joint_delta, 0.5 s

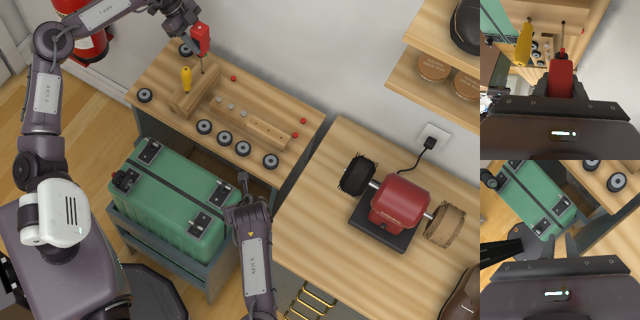R joints 115 31 -118 106 -44 21 -88, 476 -7 975, 2 42 -91, 98 -18 -7, 20. L joints -51 126 33 57 -46 66 50, 612 447 1083, 31 -59 -75, 88 47 0, 42. Torso joints 710. Base. Camera 188 -439 2448, 23 34 -91, 87 -49 3

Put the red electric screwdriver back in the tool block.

L454480526515535469508490 B500500500
